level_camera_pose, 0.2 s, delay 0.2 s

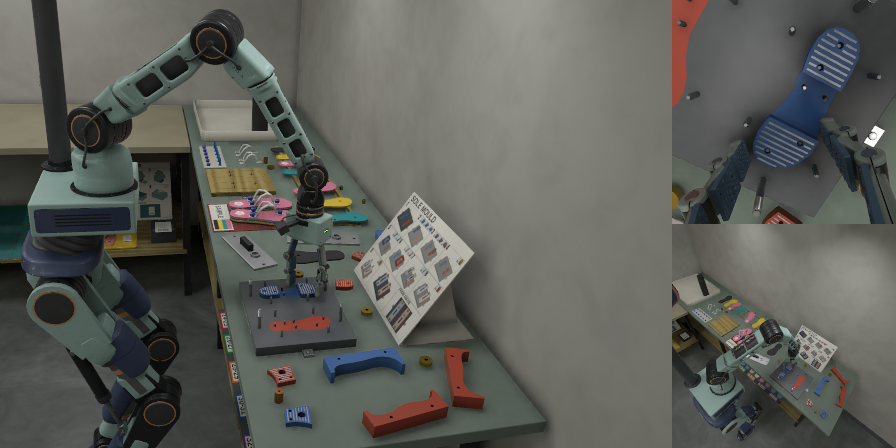R -15 773 1347, 0 100 -1, -84 1 54, 71. Base. Camera 1559, 3 41 91, 100 -8 0
R496693587500600499416501554071 B500500500

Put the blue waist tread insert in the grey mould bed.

R496680582500600499418500557056
